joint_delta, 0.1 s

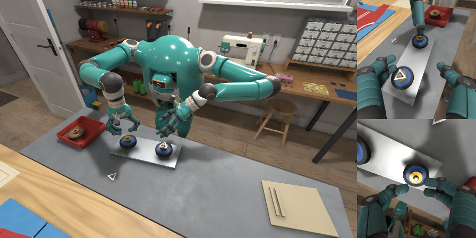R joints 104 31 -61 74 87 -102 124, 532 -6 106, -1 0 -100, 52 -86 -1, 26, tips 0 -23 130, 12 21 131, -12 21 131. L joints 58 83 -34 127 -87 43 -102, 469 137 134, 40 -68 -61, -90 -41 -13, 85, tips 0 52 146, 12 -50 147, -12 -51 147. Torso joints 446. Base. Camera 946 379 617, -72 -25 -64, -34 94 1

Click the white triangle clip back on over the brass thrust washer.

R492520505522502497511499t500500500i500500500m500500500 L500500500501499500501501t500500500i500500500m500500500 B501503506
